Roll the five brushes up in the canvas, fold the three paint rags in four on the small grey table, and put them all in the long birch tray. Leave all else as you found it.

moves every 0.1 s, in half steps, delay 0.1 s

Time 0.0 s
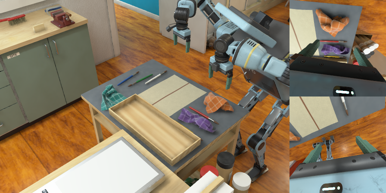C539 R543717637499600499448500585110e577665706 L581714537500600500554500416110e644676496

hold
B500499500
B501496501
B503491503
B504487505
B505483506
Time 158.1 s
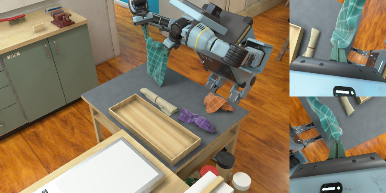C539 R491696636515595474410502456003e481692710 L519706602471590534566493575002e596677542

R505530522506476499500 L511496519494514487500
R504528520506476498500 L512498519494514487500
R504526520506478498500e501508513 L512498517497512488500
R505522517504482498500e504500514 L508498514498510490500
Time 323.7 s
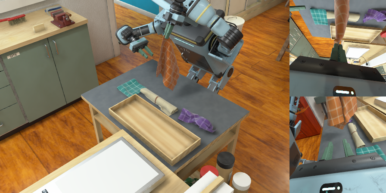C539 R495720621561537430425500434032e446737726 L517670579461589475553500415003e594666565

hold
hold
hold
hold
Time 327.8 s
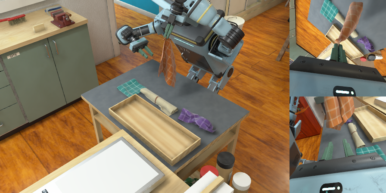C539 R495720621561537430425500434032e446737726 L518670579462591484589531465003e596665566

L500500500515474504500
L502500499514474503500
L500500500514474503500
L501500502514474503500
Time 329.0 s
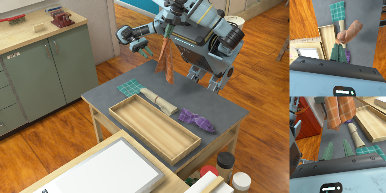C539 R495720621561537430425500434032e446737726 L519670580464593493585536537003e596666565

L500500500515470504500
L502500499517470504500
L501500502516470502500
L501500502515470500500
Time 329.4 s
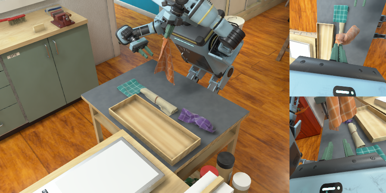C539 R495720621561537430425500434032e446737726 L519670580463593496573532560003e597666565

L501500502517468499500
L502500499519466498500
L502500499517466499500
L501500502517466499500e492508497
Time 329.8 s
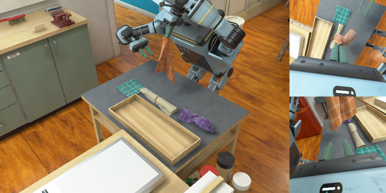C539 R495720621561537430425500434032e446737726 L519670580464593499559523578003e597665565

L501500502517466499500
L500500500519466498500
R500500500 L501498502519466498500
L501500502517466499500
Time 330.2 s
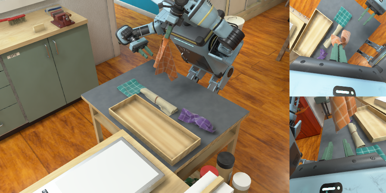C539 R495720621561537430425500434032e446737726 L519670580465594502537511592003e596666565

L500500500517466499500
L500500500517466499500
L500500500519466498500
L503500501516468497500
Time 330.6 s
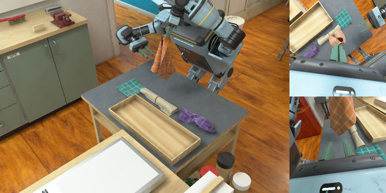C539 R495720621561537430425500434032e446737726 L519670580464593506509497600003e597666565

L503500501515468495500e493508494
L501500502515470495500
L500500500515470495500
L500500500515470495500
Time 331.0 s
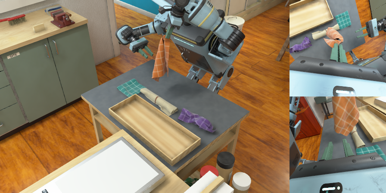C539 R495720621561537430425500434032e446737726 L519670580465593509488486598003e596667564

L503500501515470495500
L503500501515470495500
L500500500514470496500
L500500500514470496500
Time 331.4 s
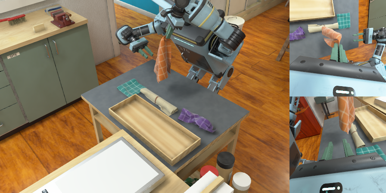C539 R495720621561537430425500434032e446737726 L520670580466593512465476591003e597667564

L501498502515472495500
L501498502515472495500
L500500500514472496500e493510494
L500500500514472496500
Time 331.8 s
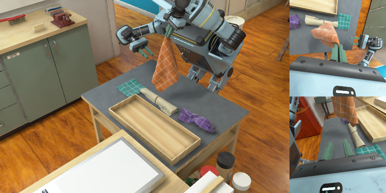C539 R495720621561537430425500434032e446737726 L520670581466593515446468578003e598667564

L500500500514474496500
L502500499513474494500
L502500499511478495500
L500500500507486497500
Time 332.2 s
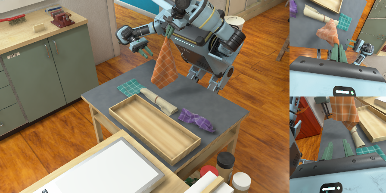C539 R495720621561537430425500434032e446737726 L520670581466592517431463562003e597668563

hold
hold
L501500502503490497500
L501500502508480494500
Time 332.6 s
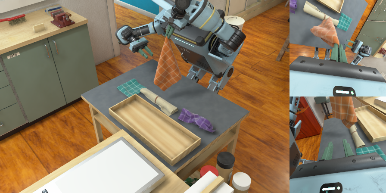C539 R495720621561537430425500434032e446737726 L520670581466592518428462558003e597668563

L500500500513476494500
L500500500513476494500
L502500499512476493500
L501500502512474493500e494508496
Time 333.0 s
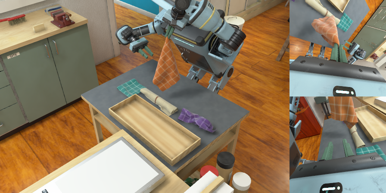C539 R495720621561537430425500434032e446737726 L520670581466592520417461540003e598667564

L501500502513476494500
L500502500513476494500
L500500500512476493500
L500498500510478493500
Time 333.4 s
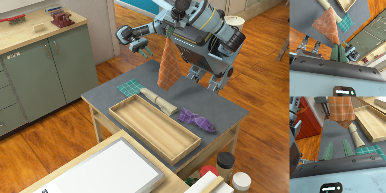C539 R495720621561537430425500434032e446737726 L520670581467591523410462520003e597668563

L501500502509480496500
L502500499509480496500
L502500499511482495500
L500500500509482496500
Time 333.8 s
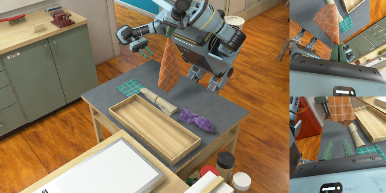C539 R495720621561537430425500434032e446737726 L520670581466591525407465503003e598668563

L498500501507484495500
L501500502507486495500e495506498
L501500502507488497500
L500500500506492498500e495510493
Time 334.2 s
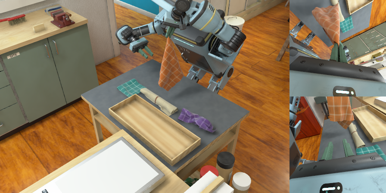C539 R495720621561537430425500434032e446738726 L520670581466590527406468489003e598669563

L500498500502496499500
hold
hold
hold
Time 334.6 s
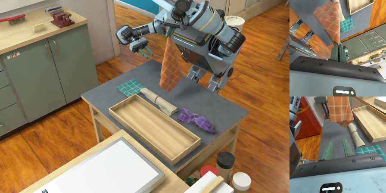C539 R495720621561537430425500434032e446737726 L520670581466590527406469487003e597670562

hold
hold
hold
hold
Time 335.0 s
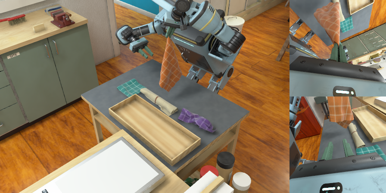C539 R495720621561537430425500434032e446737726 L520670581466590527406469487003e597670562

hold
hold
hold
hold
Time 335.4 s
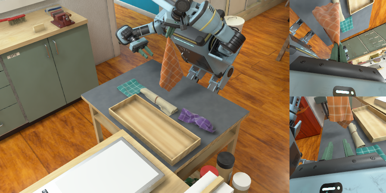C539 R495720621561537430425500434032e446737726 L520670581466590527406469487003e597670562

hold
hold
hold
hold
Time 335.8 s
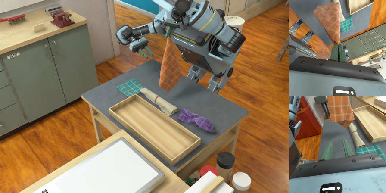C539 R495720621561537430425500434032e446737726 L520670581466590527406469487003e597670562

hold
hold
hold
hold
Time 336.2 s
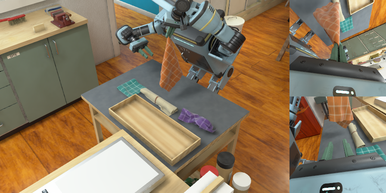C539 R495720621561537430425500434032e446737726 L520670581466590527406469487003e597670562

hold
hold
hold
hold
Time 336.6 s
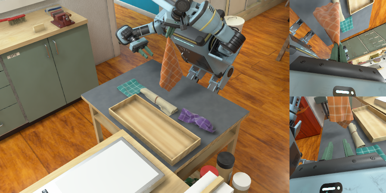C539 R495720621561537430425500434032e446737726 L520670581466590527406469487003e597670562

hold
hold
hold
hold
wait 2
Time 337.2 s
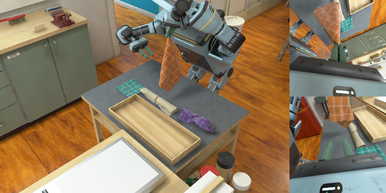C539 R495720621561537430425500434032e446737726 L520670581466590527406469487003e597670562

hold
hold
hold
hold
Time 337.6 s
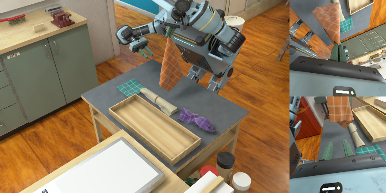C539 R495720621561537430425500434032e446737726 L520670581466590527406469487003e597670562

L500500500502496499500
L500500500503492497500
L500500500503488497500
L500500500505488496500
L500500500505486496500
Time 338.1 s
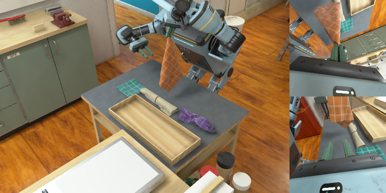C539 R495720621561537430425500434032e446737726 L520670581466590526406471481003e597669562

L499500498507484495500
L500500500507482495500
L500500500507480495500
L500500500507480495500
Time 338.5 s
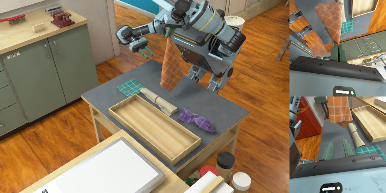C539 R495720621561537430425500434032e446737726 L520670581466590527408475470003e598669563

L500500500508480494500
L500500500508480494500e497504499
L500500500507480495500e491510495
L500500500506480493500
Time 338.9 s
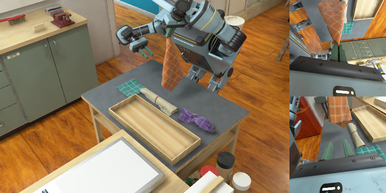C539 R495720621561537430425500434032e446737726 L520670581466590527413481455003e598669563

L500500500506482493500
L500500500507482495500
L500500500507484495500
L500500500507486495500
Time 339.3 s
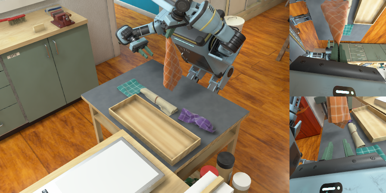C539 R495720621561537430425500434032e446737726 L520670581466590526420487442003e597669562

L500500500505486496500
L500500500503488497500
L500500500504492498500
L500500500
